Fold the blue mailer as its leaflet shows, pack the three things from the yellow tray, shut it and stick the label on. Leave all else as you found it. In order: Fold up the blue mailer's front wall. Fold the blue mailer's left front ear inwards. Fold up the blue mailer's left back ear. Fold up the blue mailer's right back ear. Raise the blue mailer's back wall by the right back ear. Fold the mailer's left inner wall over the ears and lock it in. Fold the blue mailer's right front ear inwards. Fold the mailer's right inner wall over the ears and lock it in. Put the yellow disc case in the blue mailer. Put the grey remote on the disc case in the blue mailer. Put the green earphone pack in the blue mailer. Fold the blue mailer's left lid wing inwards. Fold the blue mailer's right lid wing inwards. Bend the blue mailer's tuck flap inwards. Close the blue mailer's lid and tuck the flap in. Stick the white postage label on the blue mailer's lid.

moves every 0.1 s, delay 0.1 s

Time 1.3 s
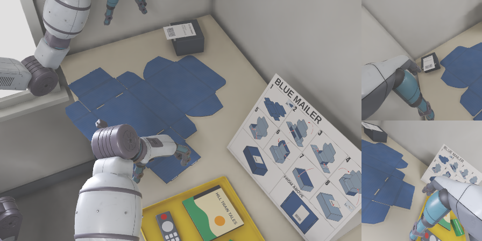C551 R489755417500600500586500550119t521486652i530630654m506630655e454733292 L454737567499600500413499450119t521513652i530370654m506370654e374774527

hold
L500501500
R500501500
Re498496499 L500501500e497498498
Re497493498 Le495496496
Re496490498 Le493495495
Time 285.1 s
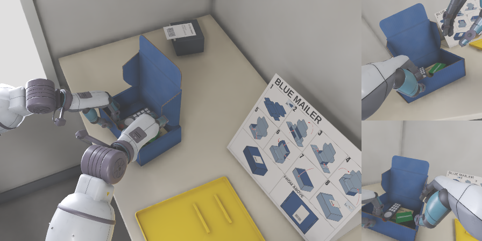C551 R477746441501584554574463556050t521523653i530594655m506594654e421755296 L445771469528596499421523442000t522444651i529427654m506428654e299758453

hold
R504502502
R504502503
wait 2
R502502501
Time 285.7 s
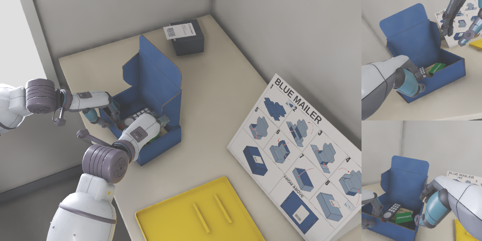C551 R478746442501584554574463556051t521523653i530594655m506594654e421755297 L445771469528596499421523442000t522444651i529427654m506428654e299758453

hold
Rt500497500i500502499m500502500 Lt502484493i500512496m500506498
Rt500494500i500506499m500506500 L501514501t501495498i500503499m500502499
Rt500490500i500509500m500509500 L501513501t500501500i500499500m500499500
Rt500489500i500511500m500511500 L502511501
Rt500488500i500511500m500511500 L502504501
R500500499t500489500i500511500m500511500 L502494500t500501500i500499500m500499500
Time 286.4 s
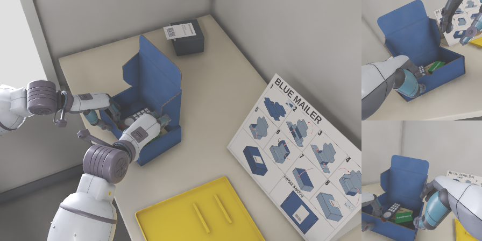C551 R478746442500584554574464556075t521511653i530606654m506606654e421755297 L446773469527596499421521442001t522447652i529425654m506426654e299758453

R499502496t500488500i500511500m500511500 L501487499t500503500i500497500m500497500
R499502493t500488500i499511500m500511500e499497490 L501478499t500512500i500492500m500492500
R499503492501501501500t500488500i499509500m500511500e498498489 L501471500t499520500i500490500m500490500
R501504493503503503500t501490500i500511500m500511500e491502492 L504462501501500501500t499516501
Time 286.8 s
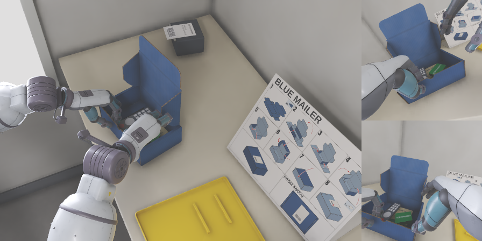C551 R478746440501584555575463556104t521496653i530620654m506620654e421754294 L446765469527596499421522442018t522457652i529418654m506419654e302757455

R502508495505505505500t501490499m500511500e483508498 L508455503502499501500i501497500m500497500
R505508499507508507500t501490497i500510497m500511498 L514449505503499500500i501501501m500501501
R506512502509510509500t500490496i500508496m500509497 L518449507504498501500
R506515504510511510500 L522449508506498501500i500503500
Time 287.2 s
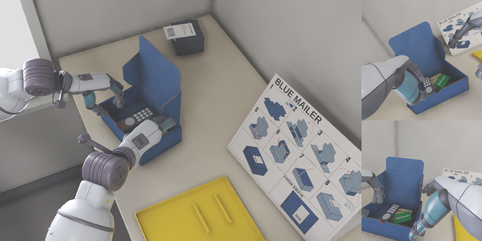C551 R479748439499579561581465547119t522485651i530628654m506632654e413758296 L450747470527596502422523442030t521466653i530415655m506416654e314753460

R506518505510510509500t500497498 L524448508506498501500
R505521505509506507500 L524449509506498500500e546480517
R505524506509503505500i500505497 L524449509506498500500
R504526506508500503500i500505497 L525451510506498501500
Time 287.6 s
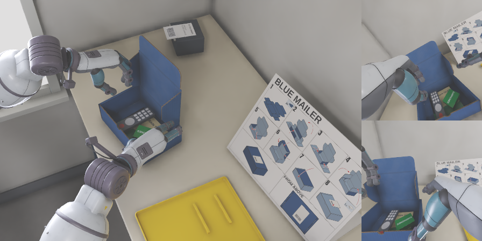C551 R482754442497570571589470533119t522481649i530630653m506636652e402762300 L460726475527596511424528442028t521466653i530418654m506417655e334746467

R504526506507499503500i500505497 L528454511506498501500
R505520505505499502500 L532459514505498500500
R504516505504499501500 L535468516504498500500
R503510504 L534481517
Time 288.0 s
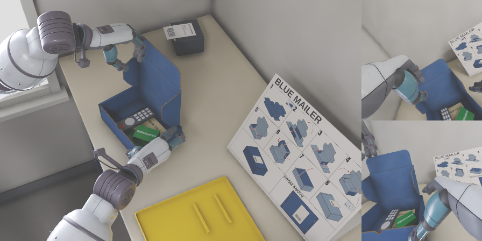C551 R484763445494563578590470531119t522481649i529630653m506636652e402763299 L473706481525595519425532442028t521466653i530418654m506417655e352735471

R502506503 L531493516
R501502501500500501500 L524506514e509493502
L517515510e501499501
L510520507
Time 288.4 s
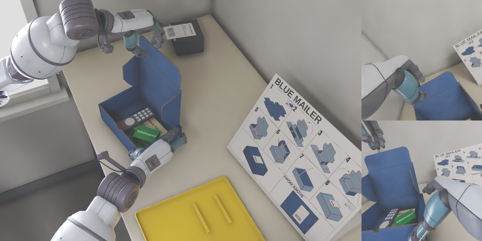C551 R484765446493562578590470531119t522481649i529630653m506636652e402762299 L484706486525595520425532442028t521466653i530418654m506417655e358731472

L506520504
L503515503
L502510502
hold
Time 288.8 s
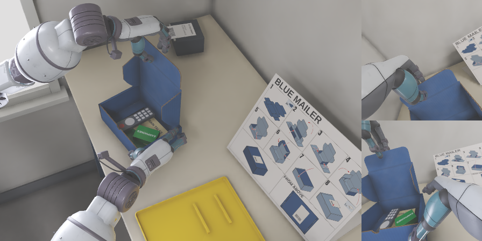C551 R484764446493562578590470531119t522481649i529630653m506636652e402762299 L486712488525595520425532442028t521466653i530418654m506417655e357733471

hold
hold
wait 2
R499500499
R498500499
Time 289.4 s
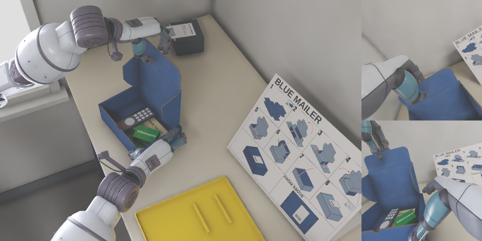C551 R484765446493562578590470531119t522481649i529630653m506636652e402762299 L486713488525595520425532442028t521466653i530418654m506417655e357733470

R498500499
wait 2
Lt500501500m500501499
Lt500497500i500503500m500505499
Li500504500m500505500
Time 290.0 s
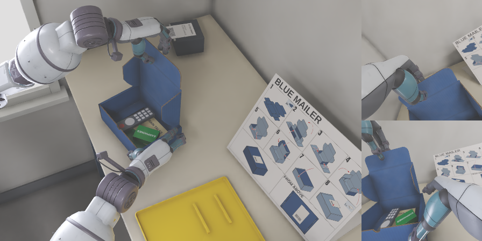C551 R483764445493562578590470531119t522481649i529630653m506636652e402763299 L486713488525595520425532442027t521466653i530418654m506419654e357733470

Li500504500
Lt500497500i500504500m500504500
Lt500497500i500504500m500505500
Li500504500m500505500
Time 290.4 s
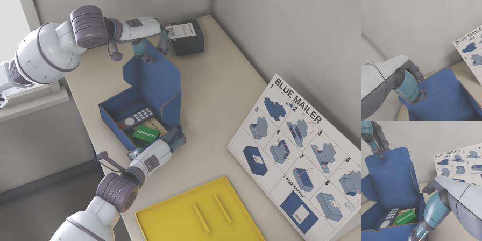C551 R483764445493562578590470531119t522481649i529630653m506636652e402763299 L486713488525595520425532442019t521463653i530423654m506424654e357733470

Lt500497500i500504500m500505500
Lt500497500i500504500m500505500
Lt500497500i500505500m500505500
Lt500497500i500505500m500505500
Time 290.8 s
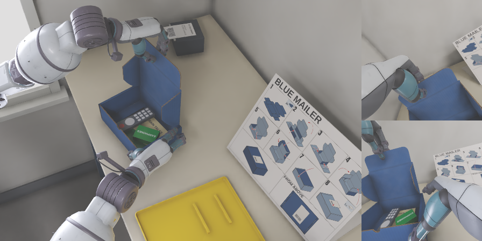C551 R483764445493562578590470531119t522481649i529630653m506636652e402763299 L486713488525595520425532442009t521459653i530428655m506431655e357733470

Lt500497501i500505500m500505500
Lt500497501i500505500
Lt500496500i500504500
Lt501493497i500504498m500503498
